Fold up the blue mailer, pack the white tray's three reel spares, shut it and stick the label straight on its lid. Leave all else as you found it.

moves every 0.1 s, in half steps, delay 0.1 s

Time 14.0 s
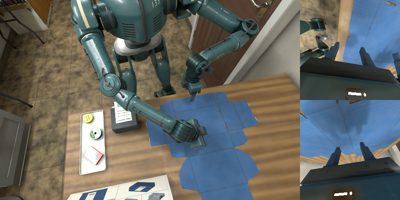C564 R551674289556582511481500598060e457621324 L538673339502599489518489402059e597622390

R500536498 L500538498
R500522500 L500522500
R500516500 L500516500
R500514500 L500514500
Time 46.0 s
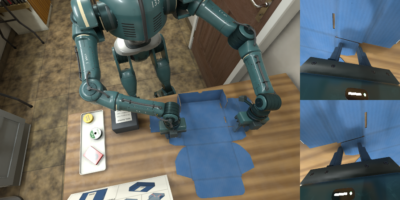C564 R518683290510597480599491508046e439620318 L595683295492597478599510507046e591621381

R516494500 L484496496
R516488502 L484490496
R518478505 L480482497
R519472505 L478474497
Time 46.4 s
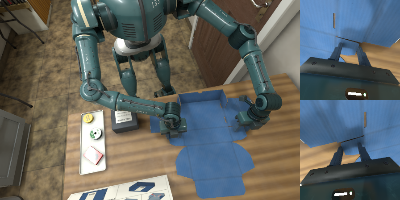C564 R518682290510597480599491509045e439620318 L595682295493597478599509507046e591621382

R523470505 L475472494
R525470506 L473474494
R529472506 L468478495
R527478506 L473482494
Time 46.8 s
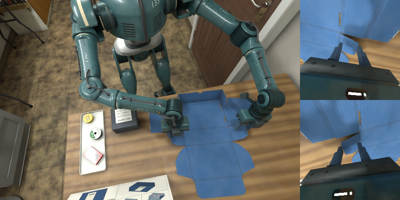C564 R520675290510597480599492509045e440617318 L593675295493597478599509507046e592618382

R501492504e486494496 L496496497
R473508502e459500492 L524510500
R464524497 L534524501
R474532498 L526530502
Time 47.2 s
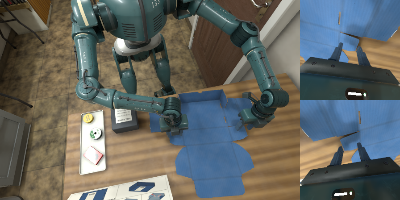C564 R518674290512597480599489509044e438616317 L595675295491597478599511506044e592618382

R488524500 L512524502
R496510499
hold
hold
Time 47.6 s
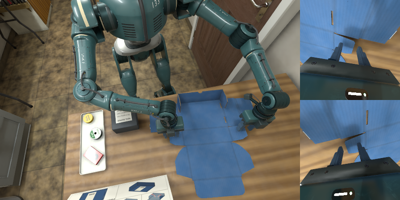C564 R515679290513597480599489509044e434618317 L597679295490597478599512506044e592620381

R506516499 L498518500
R512530500 L492532501
R520524503 L484524500
R522506503 L478506499
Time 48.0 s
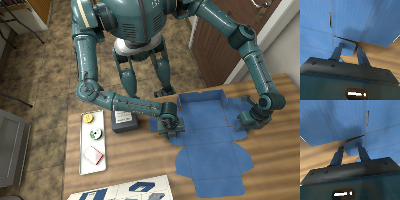C564 R517683290513597480599489509044e436620318 L596683295490597478599511506044e591621381

R516492502 L482494499
R514484502 L486486498e503490496
R518476503 L482478495e502484498
R522470503 L476472497
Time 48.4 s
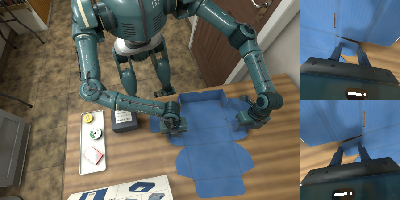C564 R519681290511597480599490509045e439620318 L595681295492597478599510507045e592621382

R528468504 L470470496
R534468505501498494500 L466474495
R538470506502498488500 L460476494500502512500
R534474503500498484500 L464474495500502516500
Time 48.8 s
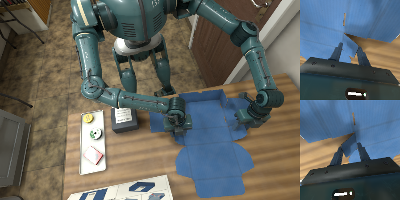C564 R524674291513597480599488509044e442616318 L590674295491597478599511507045e592618382

R538482504501498482500 L462480496499502518500
R542494502501498482500 L458492496497502518500
R546500503500498484500 L454500497497502518500
R548500503500498484500e519502505 L450500497500502516500
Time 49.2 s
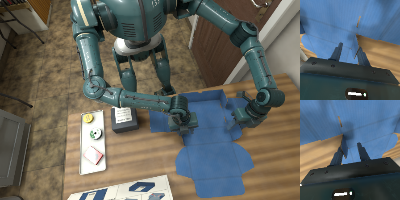C564 R532671292526595481596476510044e444617319 L581671294478595477597524505044e592618382

R548504503501498482500 L450504495500502516500
R544510502501498482500 L454512495497502518500
R538518504500498484500 L462518496497502518500
R532524503500498484500 L470524498500502516500
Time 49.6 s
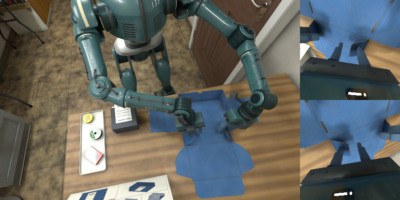C564 R543672292538591483592464512044e448619320 L571672293465591477593536504044e591622381

R522530501 L478530499
R514530500 L484532500499500504500
R508524501 L492524501
R502516500 L498516500
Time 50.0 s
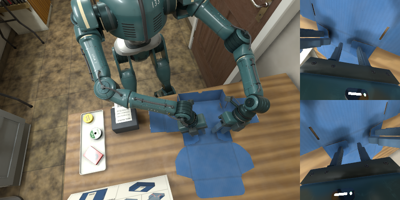C564 R547678293543589483590459512044e450623322 L567678293460588476591542503044e589626381

R500510500 L498512500
hold
hold
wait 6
R500506500 L500508500e502494500
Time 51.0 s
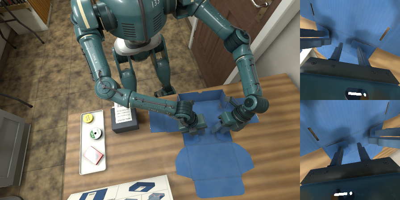C564 R547678293543589483590459512044e451624323 L566678293460589476591542503044e588626381

R492490499 L508492501500500498500
R482474499501500504500 L518474503501500496500
R468462497500502512500 L532462503502498488500
R460462498499502520500 L542462502501498480500
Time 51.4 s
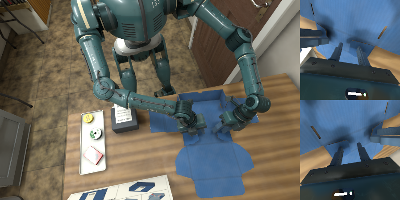C564 R545676293542589483591460512044e449623322 L568676293462589477592540503044e590624381

R452478497498502526500 L550478503502498474500
R448492496499504532490 L554492504505496468480
R460500508510502530500 L539502496506498473500
R479502521519500521500 L520510487509498481500
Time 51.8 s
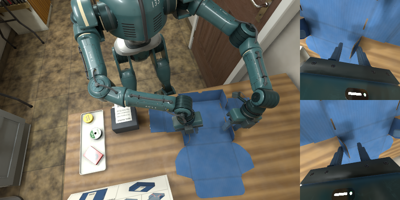C564 R535671292523595481597478510041e448617320 L579671294480596478598521506044e592618381

R486506526522500517500 L513514482511498483500
R488506527524500518500e529490510 L513512482511500483500
R488506529523500520500 L515512482511500483500
R488504525522500517500 L513512484508498485500
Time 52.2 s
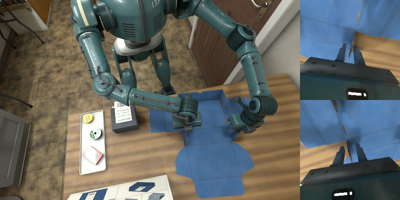C564 R531672297508600497599492508034e454615321 L582673290494599485599508507024e585616374

R494502515513498510500 L507506491505500491500
hold
R500500502
hold
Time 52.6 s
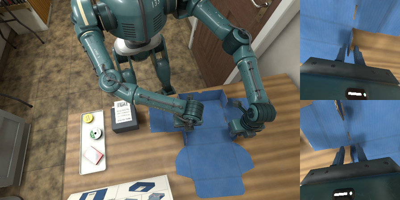C564 R529672301500600507600500509034e458614323 L584675288501599490600500508024e580615369

hold
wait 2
L498502500
hold
hold
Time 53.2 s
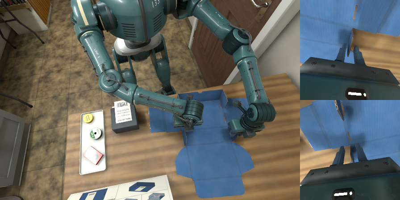C564 R529672301500600507600500509034e458614323 L584675288501599490600500508024e580615369

hold
L500500500500500500476
hold
hold
hold
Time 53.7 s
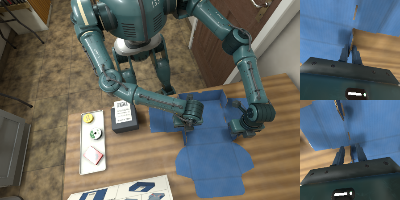C564 R529672301500600507600500509034e458614323 L584675288501599490600500508008e580615369

hold
hold
L500498502494500499500
R500500498 L499494506484500498500
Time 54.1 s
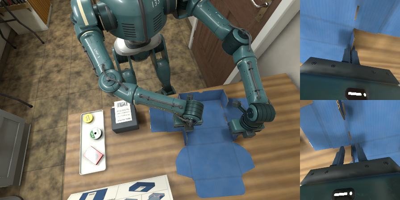C564 R529672301500600507600500509034e458614323 L584675288501599489600500508002e580615369

L501490510472500498500
L500488514462500498500
L499488520454500497500e571512593
L497488524448502496500e563512596
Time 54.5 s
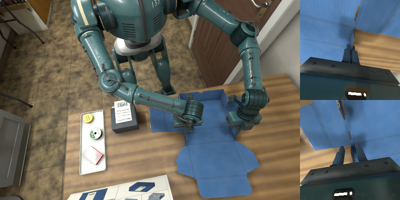C564 R529672300500600507600500509034e458614323 L584672291504594466600499509002e592618381

R500500498 L496490526448502498500
L496492526448502498500
R500502500500500500486 L497496524452502497500
L497498520460502496500
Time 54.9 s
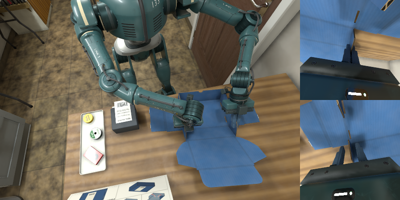C564 R529672300500600507600500509034e459614323 L584669296506573432600500509002e603621402

R500500500500500500467 L496500514474502498500
hold
hold
L500502500498500500500
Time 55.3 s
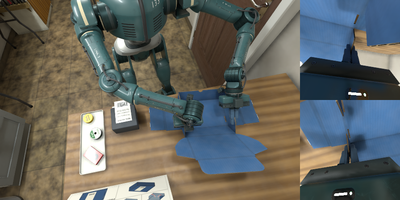C564 R529672300500600507600500509003e458615323 L583668299507562422600500508002e605624412

L500502500
hold
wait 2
L500502498498500500532
hold
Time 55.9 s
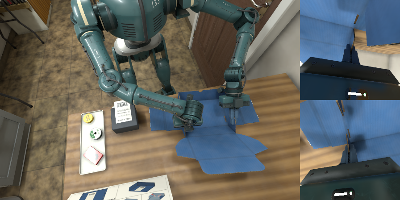C564 R529672300500600506600499508002e458615323 L583668299507562422600500509002e605624412

L500502498
R500502498500500502500
hold
hold
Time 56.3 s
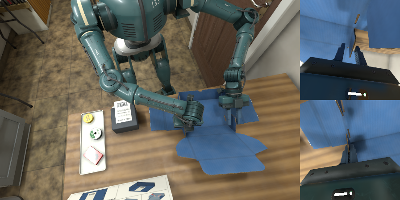C564 R529672300500600508600500508002e459615324 L583669299507561421600500509034e605624412

R498502502494500499500 L500498502
R497502504486500500500 L499494506
R499504508474500500500 L499490508
R498506512464500499500 L501488510
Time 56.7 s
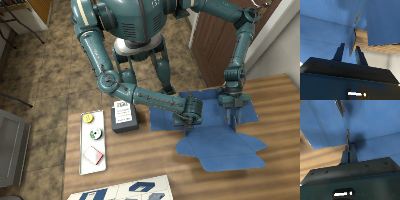C564 R529672301500600501600500508002e457615323 L583668300507561421600500509034e605624413

R498510516456498498500 L500486512
R497512518450498497500 L500484516
R499516518448500498500e498492498 L499482518502502500528
R500518516450500499500 L499480520504506499500
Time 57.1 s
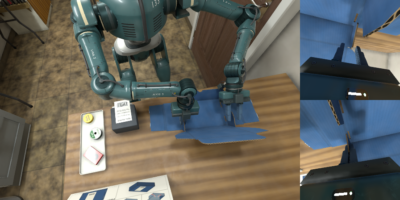C564 R529674305504594465600499508002e451614320 L583664303507561421600500508034e607622415

R500518514458498498500 L499480520509518493500
R498516512466498499500 L499480520518532486500
R499514508478500501500 L499482522525544479500
L500482524528552476500
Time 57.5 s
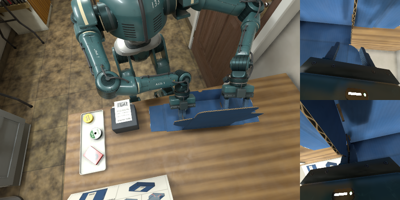C564 R529676307506578437600499509002e454614321 L583660308498569428599492490062e609617418

L498484526532558476500
L498486528534562475500e498472471
L496488528534564473500e495476463
L498492528535564471500e492480456
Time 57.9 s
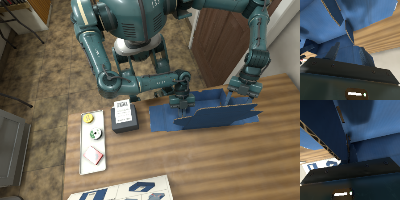C564 R529676308506576436600499508002e455615322 L582656314486585450581481445062e609610415

L498494530534564473500
L498496530534562473500
L498498528532558474500
L498498526528554476500
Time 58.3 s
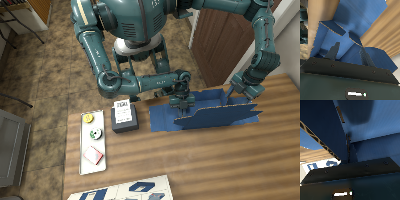C564 R529676308506576436600499508002e455615322 L581655321488597481541487410062e607606405

L500502524523546479500
L501506520518534485500
L500510514514520490500
L499514506
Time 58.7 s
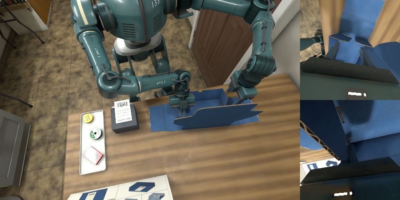C564 R529676308506576436600499508002e455615322 L581655326499600499510499401062e604604398

L500514502
L500514500
L500510500
hold
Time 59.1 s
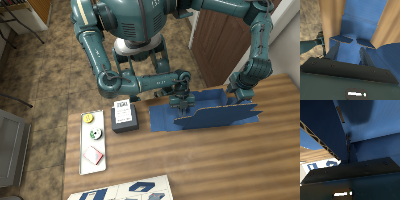C564 R529676308506576436600499508002e455615322 L581658326500600500509500400062e604605398

hold
hold
L504516501
L506530503
L503532505500502500500
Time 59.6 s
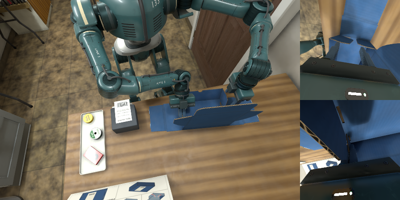C564 R529676308506576436600499508002e455615322 L581660326500600500509500400062e604606398

L502526500
L501518490e497500493
L502516484
L503518482
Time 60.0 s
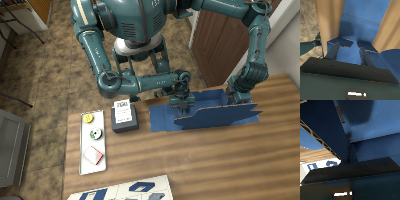C564 R529676308506576436600499509002e455615322 L582664326500600500508500400062e604607398

L502518484
L502518484
L502518484
L501516492
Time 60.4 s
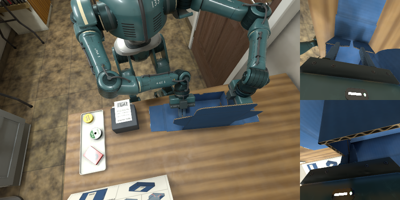C564 R529676308506576436600499508002e455615322 L582666321500600500508500400062e602608394

R500508500502500500524 L501514496
hold
R500504498502500502500
hold
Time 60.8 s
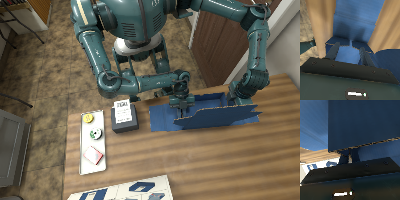C564 R528677308506577436600499509014e455615322 L582666321500600500508500400062e602608393

hold
hold
R502502500502500500500
R502508512510500501500
R500514526518500503500
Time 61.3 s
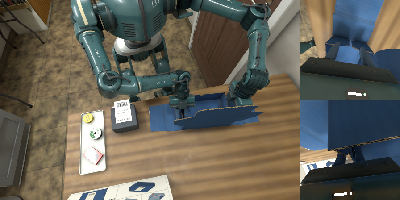C564 R528677308506577437600500509026e455615322 L582666320500600499508499400062e602608393

R502516531520500501500
R502516529520500501500
R500510516514500502500
R499504504
